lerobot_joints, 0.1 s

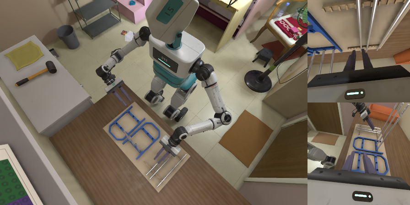R joints 41 32 -26 104 -90 85 -41, 464 -51 173, 3 81 -59, 100 -4 0, 34. L joints 27 57 -30 107 -140 58 34, 598 349 74, 73 -4 -69, 3 100 -3, 23. Torso joints 278. Base. Camera 697 389 1162, -32 -28 -91, -67 75 1
{"right_j1.pos": 40.9, "right_j2.pos": 32.0, "right_j3.pos": -26.4, "right_j4.pos": 103.8, "right_j5.pos": -89.6, "right_j6.pos": 84.6, "right_j7.pos": -41.4, "right_grip.pos": 27, "left_j1.pos": 27.2, "left_j2.pos": 57.5, "left_j3.pos": -30.4, "left_j4.pos": 106.8, "left_j5.pos": -140.3, "left_j6.pos": 57.7, "left_j7.pos": 34.5, "left_grip.pos": 18, "t1.pos": 278.4, "forward.pos": 0.0, "left.pos": 0.0, "turn_left.pos": 0.0}

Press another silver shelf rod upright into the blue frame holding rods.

{"right_j1.pos": 40.8, "right_j2.pos": 32.0, "right_j3.pos": -26.4, "right_j4.pos": 103.8, "right_j5.pos": -89.6, "right_j6.pos": 84.6, "right_j7.pos": -41.4, "right_grip.pos": 27, "left_j1.pos": 26.1, "left_j2.pos": 59.0, "left_j3.pos": -30.5, "left_j4.pos": 105.3, "left_j5.pos": -139.1, "left_j6.pos": 54.7, "left_j7.pos": 31.3, "left_grip.pos": 18, "t1.pos": 278.4, "forward.pos": 0.0, "left.pos": 0.0, "turn_left.pos": 0.0}
